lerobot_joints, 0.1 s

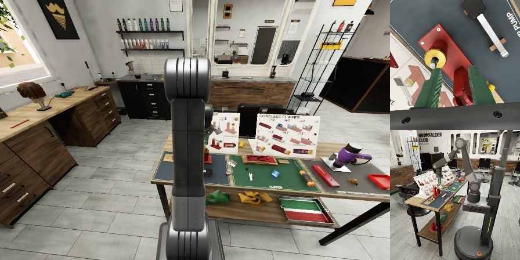R joints 6 30 90 0 59 127, 512 -111 1023, 1 0 -100, -74 67 -1, 34. Torso joints 492. Base. Camera -81 -7 1551, 82 -7 -57, -8 -100 0
{"j1.pos": 5.7, "j2.pos": 29.9, "j3.pos": 90.2, "j4.pos": 0.1, "j5.pos": 59.2, "j6.pos": 126.6, "grip.pos": 31, "t1.pos": 492.1, "forward.pos": 0.0, "left.pos": 0.0, "turn_left.pos": 0.0}

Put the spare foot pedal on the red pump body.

{"j1.pos": 4.1, "j2.pos": 28.9, "j3.pos": 95.4, "j4.pos": 0.2, "j5.pos": 55.7, "j6.pos": 117.9, "grip.pos": 31, "t1.pos": 492.0, "forward.pos": 0.0, "left.pos": 0.0, "turn_left.pos": 0.0}
